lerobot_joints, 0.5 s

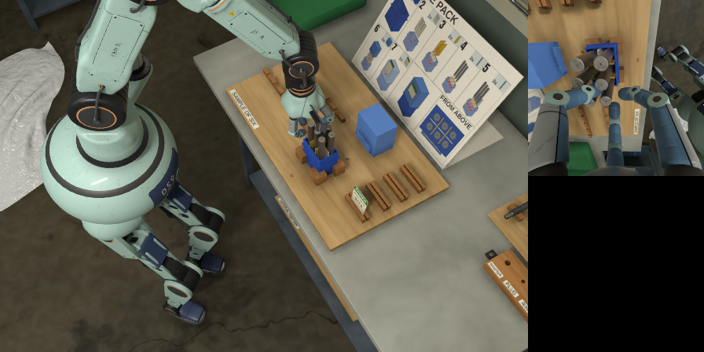R joints -22 17 120 -2 34 -170, 377 167 958, 3 4 -100, -97 -24 -4, 24, tips 0 -31 145, 13 5 144, -14 5 144. Torso joints 286. Base. Camera 619 -594 2067, -22 47 -86, 94 34 -6
{"j1.pos": -22.5, "j2.pos": 16.6, "j3.pos": 119.7, "j4.pos": -2.0, "j5.pos": 34.5, "j6.pos": -170.0, "grip.pos": 17, "thumb_x.pos": 0.0, "thumb_y.pos": -30.7, "thumb_z.pos": 145.5, "index_x.pos": 12.7, "index_y.pos": 5.4, "index_z.pos": 144.3, "middle_x.pos": -13.9, "middle_y.pos": 5.2, "middle_z.pos": 144.1, "t1.pos": 286.3, "forward.pos": 0.0, "left.pos": 0.0, "turn_left.pos": 0.0}

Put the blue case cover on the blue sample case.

{"j1.pos": -22.5, "j2.pos": 16.6, "j3.pos": 119.7, "j4.pos": -2.0, "j5.pos": 34.5, "j6.pos": -170.0, "grip.pos": 21, "thumb_x.pos": 0.0, "thumb_y.pos": -26.9, "thumb_z.pos": 146.3, "index_x.pos": 18.9, "index_y.pos": 9.8, "index_z.pos": 146.3, "middle_x.pos": -19.3, "middle_y.pos": 9.7, "middle_z.pos": 145.4, "t1.pos": 286.3, "forward.pos": 0.0, "left.pos": 0.0, "turn_left.pos": 0.0}
